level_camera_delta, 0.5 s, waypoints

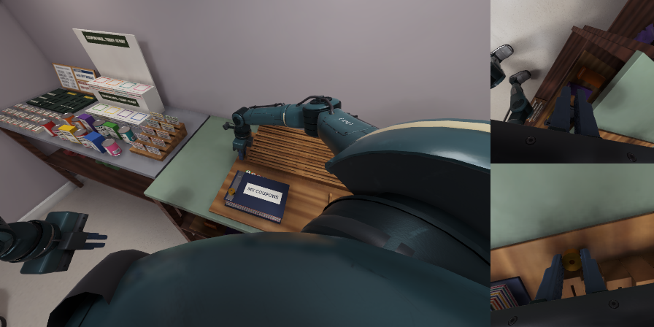R -13 571 552, 0 100 0, 35 0 94, 23. L -378 457 133, 9 96 27, 0 -27 96, 7. Base. Head -35 49. Camera 610, 0 75 66, 100 0 0

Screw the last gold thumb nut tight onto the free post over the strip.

R496441452500461500492 L500500500500500500501 B500500500
